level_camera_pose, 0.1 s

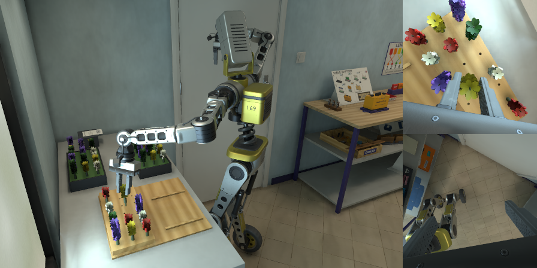R 115 364 1923, 0 100 0, 45 0 89, 110. L -298 677 967, -10 96 -24, -93 -1 36, 28. Base. Camera 839, 0 41 91, 100 0 0
R529591731500600500545500589110 L426669492490596476407499536028 B500500500

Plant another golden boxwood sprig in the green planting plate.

L424664503491597476407500536018
